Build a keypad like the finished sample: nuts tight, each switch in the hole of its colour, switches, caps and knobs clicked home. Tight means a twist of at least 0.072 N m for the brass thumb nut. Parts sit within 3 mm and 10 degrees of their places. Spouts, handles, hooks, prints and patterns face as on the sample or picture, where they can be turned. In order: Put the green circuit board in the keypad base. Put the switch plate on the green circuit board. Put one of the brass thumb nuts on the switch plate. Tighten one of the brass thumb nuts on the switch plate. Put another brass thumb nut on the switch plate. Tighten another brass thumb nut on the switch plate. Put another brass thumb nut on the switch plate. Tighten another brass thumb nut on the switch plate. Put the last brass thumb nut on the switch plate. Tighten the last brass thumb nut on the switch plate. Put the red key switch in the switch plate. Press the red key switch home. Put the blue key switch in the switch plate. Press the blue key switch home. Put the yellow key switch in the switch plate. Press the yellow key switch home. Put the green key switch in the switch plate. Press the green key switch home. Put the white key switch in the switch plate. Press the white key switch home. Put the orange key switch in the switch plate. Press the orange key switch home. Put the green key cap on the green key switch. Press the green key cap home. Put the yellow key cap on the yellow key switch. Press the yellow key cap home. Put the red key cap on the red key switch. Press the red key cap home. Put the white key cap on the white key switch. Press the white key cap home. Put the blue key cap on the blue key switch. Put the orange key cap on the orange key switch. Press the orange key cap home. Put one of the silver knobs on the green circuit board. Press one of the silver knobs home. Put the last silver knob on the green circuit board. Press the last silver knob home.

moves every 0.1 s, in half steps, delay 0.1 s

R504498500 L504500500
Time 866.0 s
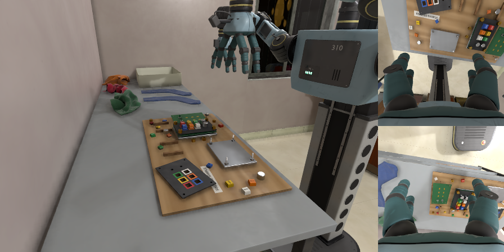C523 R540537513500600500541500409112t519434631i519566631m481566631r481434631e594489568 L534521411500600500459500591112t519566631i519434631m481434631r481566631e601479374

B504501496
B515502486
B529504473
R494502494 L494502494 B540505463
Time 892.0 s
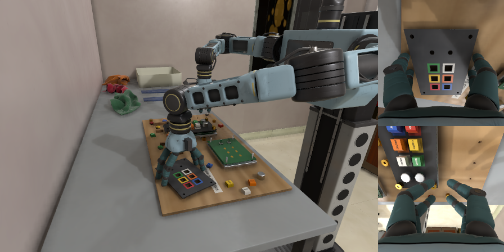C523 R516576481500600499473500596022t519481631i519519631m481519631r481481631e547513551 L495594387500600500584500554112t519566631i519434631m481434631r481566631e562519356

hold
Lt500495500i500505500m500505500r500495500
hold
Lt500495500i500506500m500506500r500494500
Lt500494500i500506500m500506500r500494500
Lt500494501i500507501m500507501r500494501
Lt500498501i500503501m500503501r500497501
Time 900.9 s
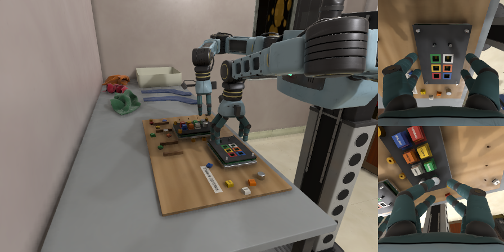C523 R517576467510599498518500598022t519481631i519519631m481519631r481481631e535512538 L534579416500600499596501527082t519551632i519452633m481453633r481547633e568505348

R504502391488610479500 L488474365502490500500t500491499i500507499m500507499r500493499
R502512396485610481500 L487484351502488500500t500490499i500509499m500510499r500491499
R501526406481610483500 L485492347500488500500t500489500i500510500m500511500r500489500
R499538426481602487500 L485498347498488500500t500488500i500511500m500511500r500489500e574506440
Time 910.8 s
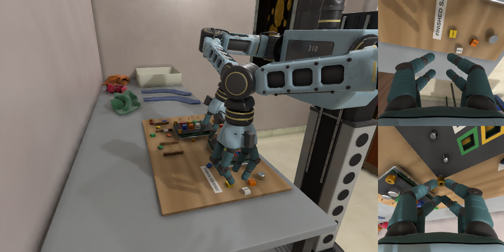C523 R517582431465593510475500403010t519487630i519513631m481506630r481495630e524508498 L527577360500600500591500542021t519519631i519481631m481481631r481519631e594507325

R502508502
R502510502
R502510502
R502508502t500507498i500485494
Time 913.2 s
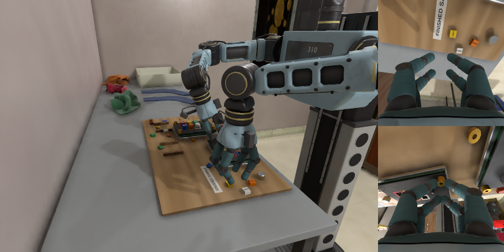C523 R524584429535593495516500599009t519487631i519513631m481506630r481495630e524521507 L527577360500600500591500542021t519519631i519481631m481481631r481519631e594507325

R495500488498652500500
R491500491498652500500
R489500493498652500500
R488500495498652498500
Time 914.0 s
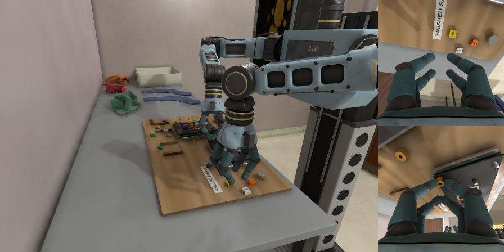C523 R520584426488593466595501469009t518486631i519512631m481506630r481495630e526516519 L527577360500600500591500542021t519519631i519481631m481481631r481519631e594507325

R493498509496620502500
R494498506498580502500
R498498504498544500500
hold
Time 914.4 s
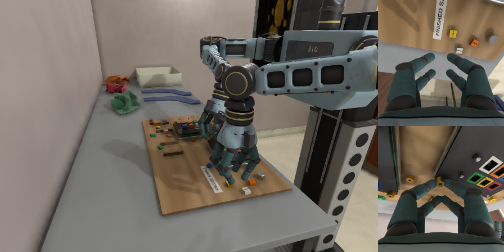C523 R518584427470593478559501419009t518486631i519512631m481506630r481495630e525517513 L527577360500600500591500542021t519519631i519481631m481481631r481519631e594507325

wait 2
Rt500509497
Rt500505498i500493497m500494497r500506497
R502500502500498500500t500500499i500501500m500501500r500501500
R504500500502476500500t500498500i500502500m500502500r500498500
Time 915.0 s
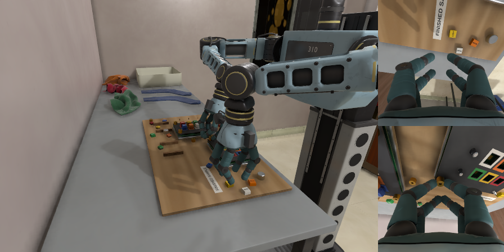C523 R518584428469593479556500417010t518486631i519513631m481507630r481495630e525517513 L527577360500600500591500542021t519519631i519481631m481481631r481519631e594507325

R506500498502440500500t500496500i500504500m500504500r500496500
R508498495500402500500t500493500i500507500m500509500r500489500
R512498495500374500500i500505500m500509500r500489500e509490539
R514498495498360500500t500499500
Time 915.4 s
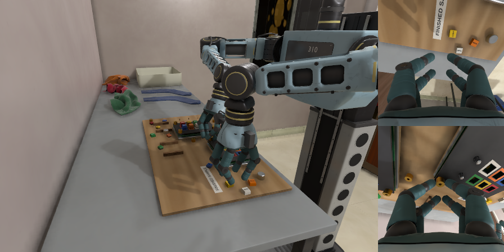C523 R519584427479593471581501442021t518480631i519518631m481513631r481488630e526516518 L527577360500600500591500542021t519519631i519481631m481481631r481519631e594507325

R516498497498352500500m500504501r500495501
R516498501498350498500
R514498505498350498500
R517498507498350498500m500501500r500499500
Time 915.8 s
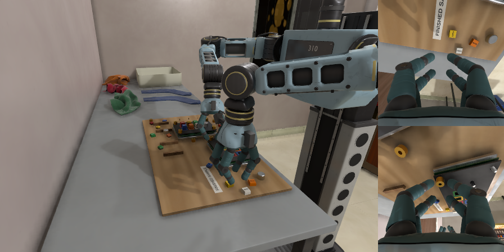C523 R521584426507593465598500521023t518480631i519520631m481518631r481482631e526517519 L527577360500600500591500542021t519519631i519481631m481481631r481519631e594507325

R515498509498348498500
R515498511498348500500
R511498513498348500500
R507498516498350500500
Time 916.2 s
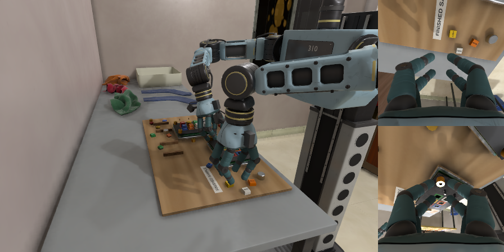C523 R524584428532593483548500588023t518481631i519520631m481519631r481481631e524520509 L527577360500600500591500542021t519519631i519481631m481481631r481519631e594507325

R503498518500350500500
R499498518500350500500
R497498516500350500500e502484424
R493498515502350500500 Le498504500
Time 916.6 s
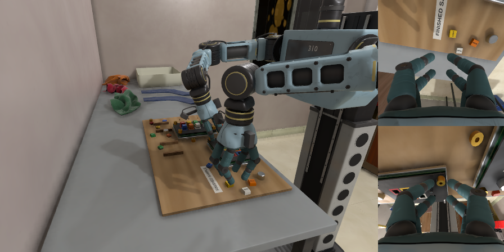C523 R524584431534593513465500594023t518481631i519520631m481519631r481481631e524520497 L527577360500600500591500542021t519519631i519481631m481481631r481519631e594506325

R491498513502350500500
R489498511502350500500
R486498507500352500500
R486498503500352500500
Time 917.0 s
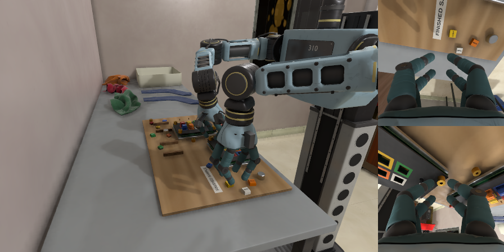C523 R522584434512593535406500534023t518481631i519520631m481519631r481481631e524517489 L527577359500600500591500542021t519519631i519481631m481481631r481519631e594507325

R486498501500352500500e500472500
R486498497502350500500e499464512
R486498495502350500500
R489500493502350500500
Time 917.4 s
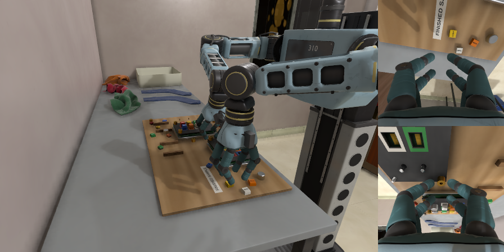C523 R519584433482593532412499452023t518481631i519520631m481519631r481481631e524512490 L527577360500600500591500542021t519519631i519481631m481481631r481519631e594507325

R491502491500352498500
R497500490500360498500
R499500490500372500500
R501498492500402500500
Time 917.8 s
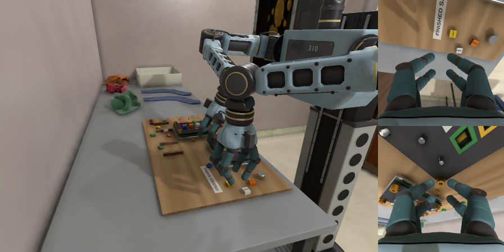C523 R517584431464593508477500403023t518481631i519520631m481519631r481481631e524508499 L527577360500600500591500542021t519519631i519481631m481481631r481519631e594507325

R502498496500442500500
hold
R502500500
hold
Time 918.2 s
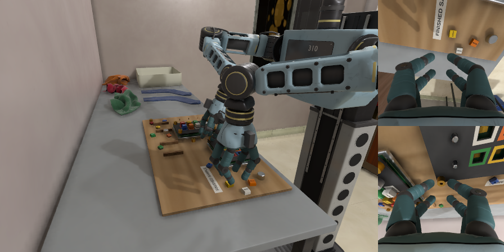C523 R517584430463593496511500401023t518481631i519520631m481519631r481481631e524507503 L527577360500600500591500542021t519519631i519481631m481481631r481519631e594507325

hold
Rt500505500i500495500m500494500r500505500
hold
Rt500505500i500495500m500494500r500505500
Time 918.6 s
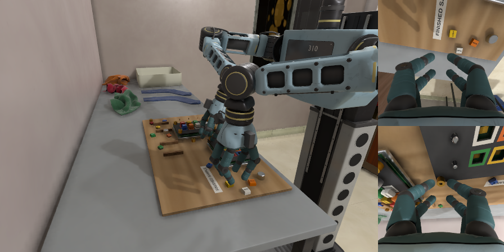C523 R517584429463593496511500401016t518484631i519517631m481516631r481484631e524507503 L527577360500600500591500542021t519519631i519481631m481481631r481519631e594507325

Rt500505500i500495500m500494500r500505500
Rt500501500i500497500m500494500r500505500
Ri500500499m500494500r500505500
Rt500500499i500500499m500494500r500505500
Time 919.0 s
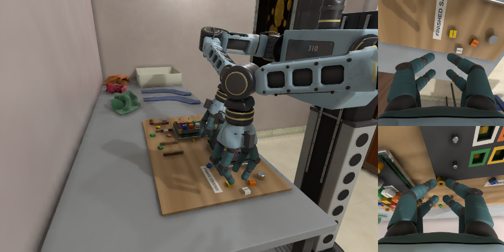C523 R517584430463593496511500401014t518485632i519515632m481509631r481489631e524507503 L527577360500600500591500542021t519519631i519481631m481481631r481519631e594507325

Rm500495500r500505500
Rr500505500
Rt500504499i500495499m500496498r500504498
Rt500507498i500490497m500491495r500508496
Rt500510496i500486494m500487492r500512493
Ri500487495
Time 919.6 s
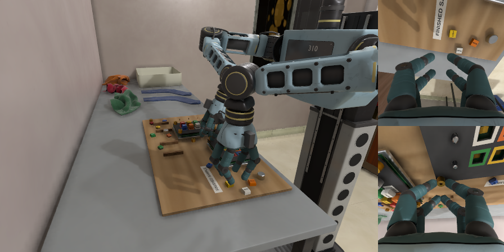C523 R517584430463593496511500401011t518486631i519514631m481505631r481493631e524507503 L527577360500600500591500542021t519519631i519481631m481481631r481519631e594507325

Rt500509497i500487495m500488494
R502498502500508500500
R502498506500540500500
R503498510500580500500
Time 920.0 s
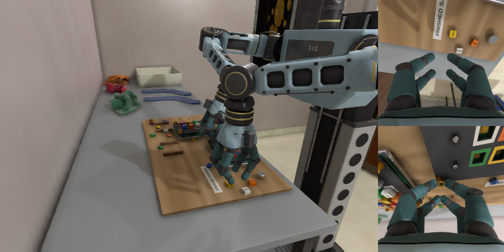C523 R517584430463593497508500400010t518487631i519514631m481505630r481494630e524507502 L527577360500600500591500542021t519519631i519481631m481481631r481519631e594507325

R505498514500614500500
R507498516500636502500
R511498515500644502500
R513498513500648502500
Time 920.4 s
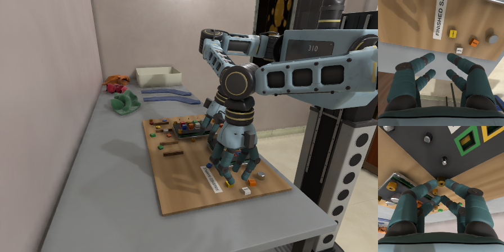C523 R517584432469593519447500415010t518487631i519514631m481505630r481494630e524511493 L527577359500600500591500542021t519519631i519481631m481481631r481519631e594507325

R517498511500648502500
R519498507500650502500
R518498505500650500500
R518498501500650500500
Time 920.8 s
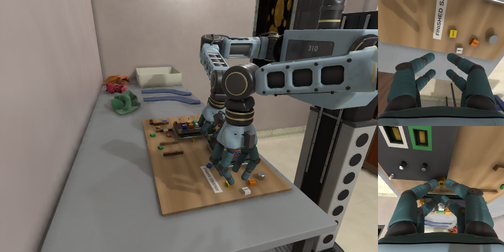C523 R520584434494593536401500484010t518488631i519514631m481505630r481494630e524516488 L527577359500600500591500542021t519519631i519481631m481481631r481519631e594507325

R518498499500648500500
R516498495500648502500
R514500493500648502500e495512540
R511498489500650500500
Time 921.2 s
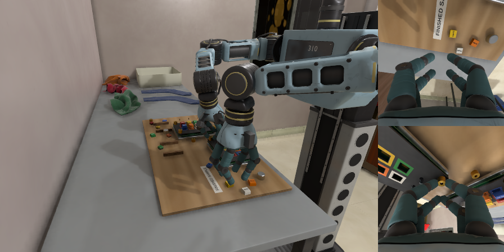C523 R523584433523593528423500564010t518488631i519514631m481505630r481494630e524520493 L527577360500600500591500542021t519519631i519481631m481481631r481519631e594507325

R509498487500650500500
R505498488500650500500
R503498486500650500500
R499500486500650500500
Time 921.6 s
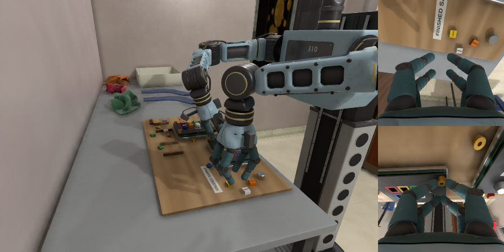C523 R524584430536593501498500600010t518488631i519514631m481505630r481494630e524521505 L527577360500600500591500542021t519519631i519481631m481481631r481519631e594507325

R495500488500650500500
R493498490498650500500
R491498493498650500500
R488498495498650500500e511478547
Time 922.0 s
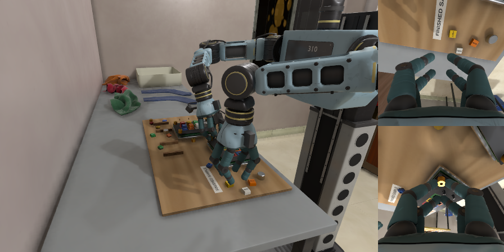C523 R523585427523594473575501566010t518488631i519514631m481505630r481494630e526520517 L527577360500600500591500542021t519519631i519481631m481481631r481519631e594507325

R488498497498650500500e506474526
R486498499498650500500
R486500503498650500500
R486498507498648500500
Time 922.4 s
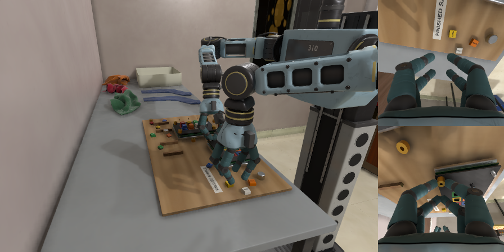C523 R520585426494593465599501487010t518487631i519514631m481505630r481494630e526516520 L527577360500600500591500542021t519519631i519481631m481481631r481519631e594508325

R491498509498638500500
R493498509496620500500
R496498506498580502500
R498498504498542500500
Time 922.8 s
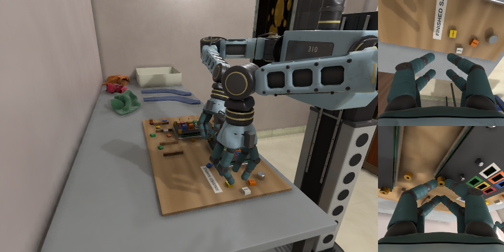C523 R518585428472593477564500423010t518487631i519514631m481505630r481494630e525518514 L527577360500600500591500542021t519519631i519481631m481481631r481519631e594508325

R500498502500516500500
hold
R502498502
hold
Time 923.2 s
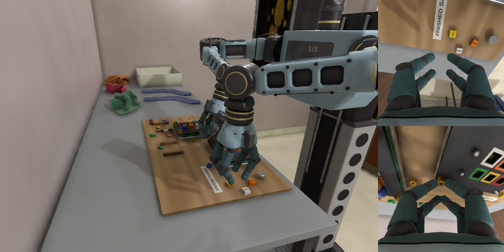C523 R517584428469593480554500416010t518487631i519514631m481505630r481494630e525518513 L527577360500600500591500542021t519519631i519481631m481481631r481519631e594508325

Rt500504498i500493497m500494497r500506497
R502498502500498500500t500501500i500499500m500499500r500499500
R504498500500478500500t500498500i500502500m500502500r500498500e501490510
R506498498500444500500t500496500i500504500m500504500r500496500 Le496494502
R508498495500408500500t500493500i500507500m500512500r500491500
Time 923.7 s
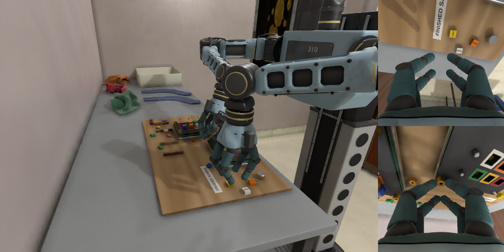C523 R518584428471593477563501423015t518485631i519516631m481507631r481491631e525517514 L527577360500600500591500542021t519519631i519481631m481481631r481519631e594508325

R512498493500382500500t500494500m500512500r500491500
R514498495500368498500t500498500i500501500r500493500
R514498497498360498500i500499500r500496500
R514498499498358498500
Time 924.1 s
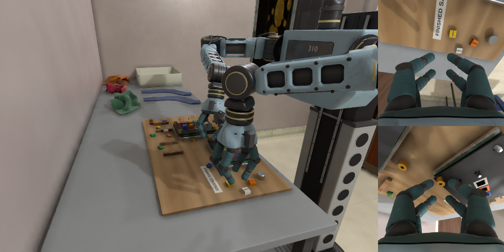C523 R520584426494594465598500482023t518480631i519520631m481518631r481482631e527516520 L527577360500600500591500542021t519519631i519481631m481481631r481519631e594507325

R514498503498358500500
R516498505498358500500
R517498507498358500500
R515498509498356498500
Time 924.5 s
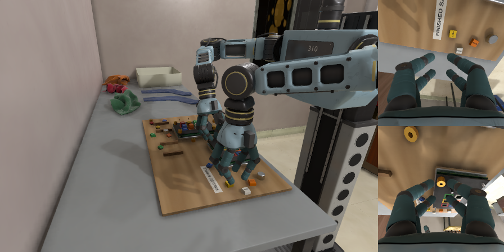C523 R523584427521593471581500559022t518480631i519519631m481519631r481481631e526519517 L527577360500600500591500542021t519519631i519481631m481481631r481519631e594507325

R511498513498356498500
R509498513498356498500e490504424
R507498516500358500500e492496416
R503498516500358500500
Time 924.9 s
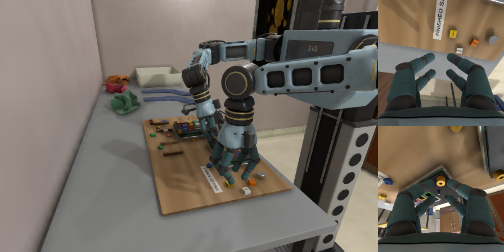C523 R524584429536593495512500599022t518480631i519519631m481519631r481481631e524520505 L527577360500600500591500542021t519519631i519481631m481481631r481519631e594507325

R499498516500358500500
R495498514500358500500
R493498513500360500500
R491498511500360500500
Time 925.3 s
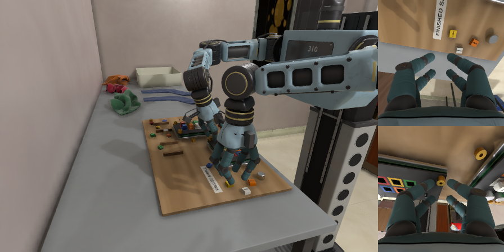C523 R524584432528593523437500577022t518480631i519519631m481519631r481481631e524519494 L527577360500600500591500542021t519519631i519481631m481481631r481519631e594507325

R489498511500360500500
R489498509500358500500
R486498505500358500500
R486498501502358500500e501470492
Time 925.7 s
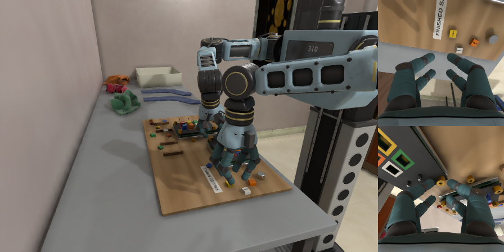C523 R521584434502593536400500507022t518480631i519519631m481519631r481481631e524516489 L527577359500600500591500542021t519519631i519481631m481481631r481519631e594507325

R488500499502360500500
R488500495502360500500
R490500495500360500500
R491498491500360500500
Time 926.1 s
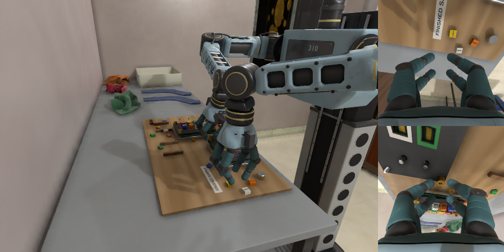C523 R518584433475593527426500433022t518480631i519519631m481519631r481481631e524511491 L527577359500600500591500542021t519519631i519481631m481481631r481519631e594506325

R495498490500360500500
R499500490502366500500
R501500490500380500500
R501500492500410500500
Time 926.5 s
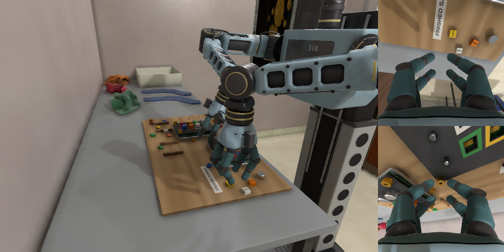C523 R517584430463593503494500400022t518480631i519519631m481519631r481481631e524508500 L527577360500600500591500542021t519519631i519481631m481481631r481519631e594506325

R502498496500446500500
hold
hold
hold
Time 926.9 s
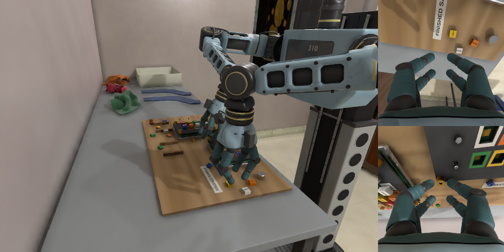C523 R517584429463593494517500402022t518480631i519519631m481519631r481481631e524507503 L527577360500600500591500542021t519519631i519481631m481481631r481519631e594506325

hold
Rt500505500i500495500m500496500r500504500
hold
Rt500505500i500495500m500496500r500504500
Rt500505500i500495500m500496500r500504500
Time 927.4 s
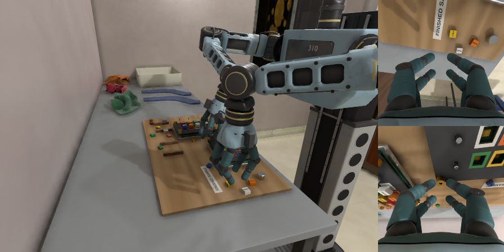C523 R517584429463593494517500402015t518485631i519515631m481516631r481484631e524507503 L527577360500600500591500542021t519519631i519481631m481481631r481519631e594506325

Rt501500500i500499500m500496500r500504500
Rm500496500r500504500
Rt500500499m500496500r500504500
Rm500496500r500504500
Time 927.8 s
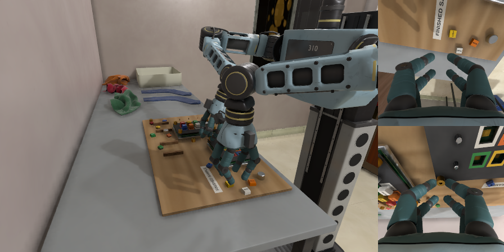C523 R517584429463593494517500401014t519485631i519515632m481512631r481488631e524507503 L527577360500600500591500542021t519519631i519481631m481481631r481519631e594506325

Rm500496500r500504500
Rm500496500r500504500
Rm500496500r500504500
Rt500502499i500496498m500498499r500502499
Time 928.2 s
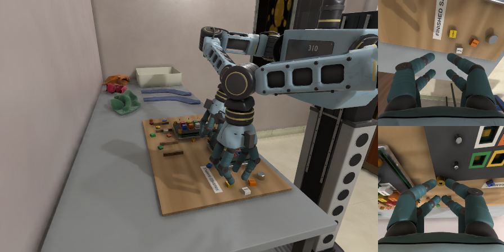C523 R517584429463593494517500401013t518485631i519515631m481507631r481493631e524507503 L527577360500600500591500542021t519519631i519481631m481481631r481519631e594506325

Rt500505499i500491497m500494497r500506497
Rt500508497i500486494m500489494r500511494
Rt500508497
R502500502500502500500t500508497i500486495m500489495r500511495
R502498504500508500500
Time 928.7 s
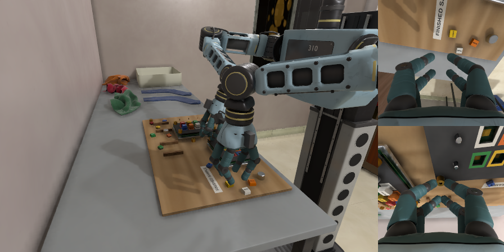C523 R517584429463593494517500401010t518486631i519513631m481506630r481494630e524507503 L527577360500600500591500542021t519519631i519481631m481481631r481519631e594506325

R500498506500538500500
R501498510500574500500
R501500514500608500500
R505498516500626500500
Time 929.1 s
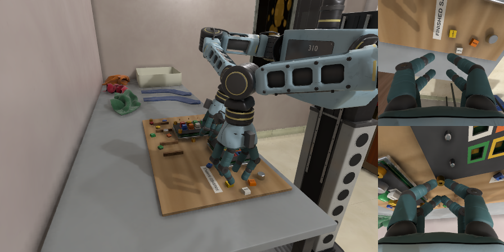C523 R517584430464593506483500401010t518486631i519513631m481506630r481494630e524508498 L527577360500600500591500542021t519519631i519481631m481481631r481519631e594506325

R507498516500636500500
R511498515500640502500
R513498513500640502500
R517498511500640502500
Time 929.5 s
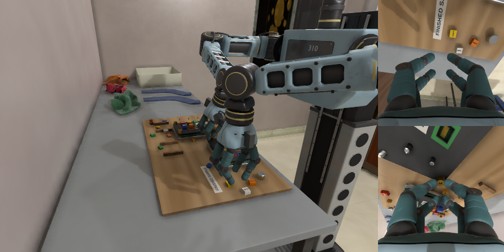C523 R518584433479593530418500443010t518486631i519513631m481506630r481494630e524513490 L527577359500600500591500542021t519519631i519481631m481481631r481519631e594506325

R517500507500640502500
R518500505500640500500
R518498501500640500500
R518498499500640500500
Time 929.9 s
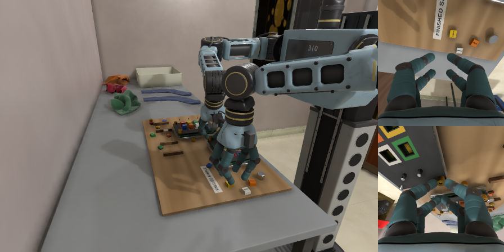C523 R521584434507593536402500519010t518487631i519513631m481506630r481494630e524517489 L527577360500600500591500542021t519519631i519481631m481481631r481519631e594506325

R516498495500642502500e496514526
R514500493500642502500
R511498491500640500500
R509498489500640500500
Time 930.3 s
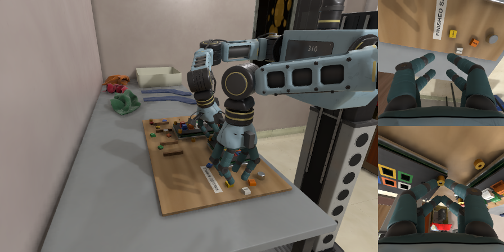C523 R524584432531593520446500584010t518487631i519513631m481506630r481494630e524520495 L527577360500600500591500542021t519519631i519481631m481481631r481519631e594507325

R507498487500640500500
R503498486500642500500
R501500486500642500500
R497498488500642500500
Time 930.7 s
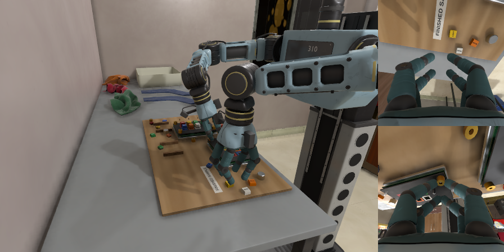C523 R525585429535593491524500597010t518487631i519513631m481506630r481494630e524521507 L527577360500600500591500542021t519519631i519481631m481481631r481519631e594507325

R493498488500642500500e511488571
R491498491498642500500e513484563
R489500493498642500500e512480551
R488498495498642500500e508480533
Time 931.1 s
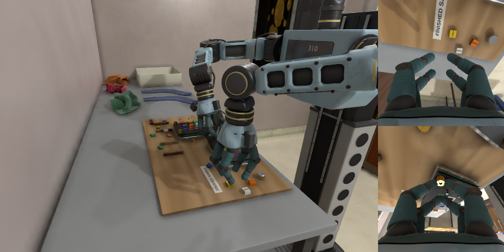C523 R523585426517593469587501549010t518486631i519513631m481506630r481494630e526519518 L527576360500600500591500542021t519519631i519481631m481481631r481519631e594506325

R486498499498640498500e505478518
R486498501498642498500e500484502 Le500506500
R486498503498642500500
R488498505498640500500
